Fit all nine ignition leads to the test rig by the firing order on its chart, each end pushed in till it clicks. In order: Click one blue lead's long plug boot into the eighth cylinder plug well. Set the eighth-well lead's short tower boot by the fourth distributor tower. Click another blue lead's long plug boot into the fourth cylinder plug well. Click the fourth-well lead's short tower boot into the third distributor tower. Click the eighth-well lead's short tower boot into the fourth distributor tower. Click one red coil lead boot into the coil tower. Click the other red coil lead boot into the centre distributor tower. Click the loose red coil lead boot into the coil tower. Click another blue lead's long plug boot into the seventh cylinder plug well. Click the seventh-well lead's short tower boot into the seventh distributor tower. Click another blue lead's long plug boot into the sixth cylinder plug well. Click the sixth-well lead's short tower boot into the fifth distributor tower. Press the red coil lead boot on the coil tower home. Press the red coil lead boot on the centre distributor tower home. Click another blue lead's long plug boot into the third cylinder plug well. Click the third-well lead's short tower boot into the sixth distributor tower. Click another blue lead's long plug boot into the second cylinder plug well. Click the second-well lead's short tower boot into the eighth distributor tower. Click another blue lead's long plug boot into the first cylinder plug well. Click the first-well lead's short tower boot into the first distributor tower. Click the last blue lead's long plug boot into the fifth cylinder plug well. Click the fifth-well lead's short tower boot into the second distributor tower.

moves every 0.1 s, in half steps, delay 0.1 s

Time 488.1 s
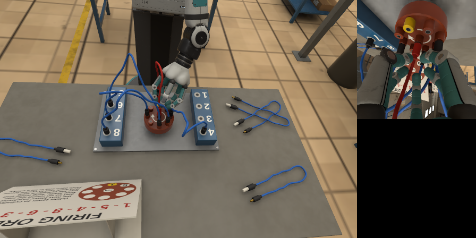C559 R504648354464576446541460418031t500476647i522493647m511522647r486519647l477493647e509514438

R487518495m504496500
R494510501m505495500
R495506503m505494499
Rm506494499
Rm506493499
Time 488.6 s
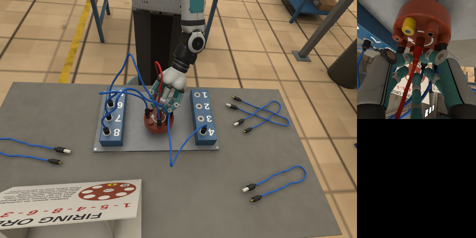C559 R502650352465576445541460418031t500476647i522493647m511521647r486519647l477493647e508516437

Rm506493500
Rm506493500
Rm506493500
Rm506493499
Rm506492499
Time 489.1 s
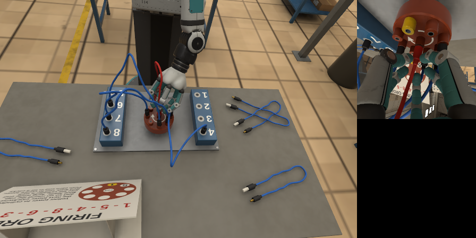C559 R502650352465576445540460418031t500476647i522493647m513521647r486519647l477493647e508516437

hold
Rm506492499
hold
hold
hold
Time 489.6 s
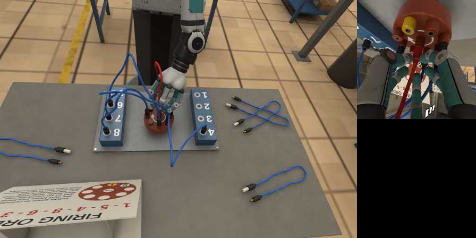C559 R502650352465576445540460418031t500477647i522493647m514520647r486519647l477493647e508516437

Rt500502500i498501500m502494499r502498500l502501500
Rt500505500i495502500m498494500r503495500l505502500
Rm500499500r503495500l505502500
Rt500505500i495502500r504495500l506502500
Rt500505500i495502499r504495499l506502499
Rt500505500i499500499r504495499l506502499
Rt500501500r504495500l505502500
